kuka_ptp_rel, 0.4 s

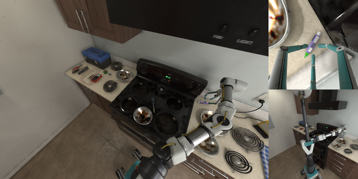R joints 68 116 -64 41 105 -90 -19, 2 -963 65, 15 -11 -98, 61 -78 18, 44, tips 0 -29 199, 24 14 199, -24 14 199. Torso joints 249. Base. Head -42 50. Camera 143 -65 853, 47 -42 -77, -67 -74 -1

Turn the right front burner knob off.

PTP_REL {A1 4.90, A2 10.73, A3 -5.53, A4 19.69, A5 2.21, A6 2.24, A7 8.56}
GRIP(44.3)
